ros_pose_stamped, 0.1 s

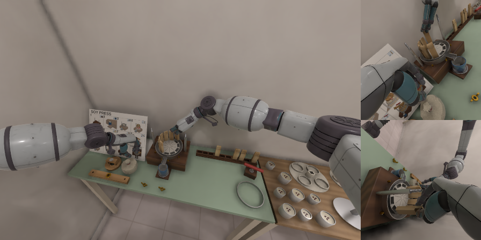R 732 93 213, 41 52 -75, -76 65 3, 2, tips 21 45 153, 34 67 155, 9 68 155. L 594 336 134, 0 0 -100, -88 47 0, 19, tips 22 -39 153, 34 -78 155, 9 -78 154. Base. Head 6 38. Camera 155 8 746, 78 8 -62, 11 -99 0
right_pose: {position: {x: 0.7322, y: 0.0931, z: 0.2128}, orientation: {x: -0.388, y: 0.851, z: 0.162, w: 0.316}}
right_gripper: {position: 0.0023}
right_thumb: {thumb_x: 0.0210, thumb_y: 0.0450, thumb_z: 0.1528}
right_index: {index_x: 0.0339, index_y: 0.0668, index_z: 0.1548}
right_middle: {middle_x: 0.0091, middle_y: 0.0685, middle_z: 0.1546}
left_pose: {position: {x: 0.5940, y: 0.3363, z: 0.1340}, orientation: {x: 0.513, y: -0.859, z: 0.002, w: 0.001}}
left_gripper: {position: 0.0189}
left_thumb: {thumb_x: 0.0215, thumb_y: -0.0387, thumb_z: 0.1529}
left_index: {index_x: 0.0336, index_y: -0.0778, index_z: 0.1547}
left_middle: {middle_x: 0.0087, middle_y: -0.0780, middle_z: 0.1543}
base: {forward: 0.0000, left: 0.0000, turn_left: 0.000}
head: {pan: 0.106, tilt: 0.667}

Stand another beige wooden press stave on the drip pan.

right_pose: {position: {x: 0.7321, y: 0.0940, z: 0.2028}, orientation: {x: -0.387, y: 0.852, z: 0.159, w: 0.316}}
right_gripper: {position: 0.0000}
right_thumb: {thumb_x: 0.0236, thumb_y: 0.0649, thumb_z: 0.1458}
right_index: {index_x: 0.0312, index_y: 0.0555, index_z: 0.1501}
right_middle: {middle_x: 0.0081, middle_y: 0.0590, middle_z: 0.1502}
left_pose: {position: {x: 0.5937, y: 0.3370, z: 0.1325}, orientation: {x: 0.513, y: -0.859, z: 0.001, w: 0.002}}
left_gripper: {position: 0.0193}
left_thumb: {thumb_x: 0.0217, thumb_y: -0.0387, thumb_z: 0.1529}
left_index: {index_x: 0.0336, index_y: -0.0786, index_z: 0.1548}
left_middle: {middle_x: 0.0087, middle_y: -0.0781, middle_z: 0.1543}
base: {forward: 0.0001, left: 0.0003, turn_left: 0.000}
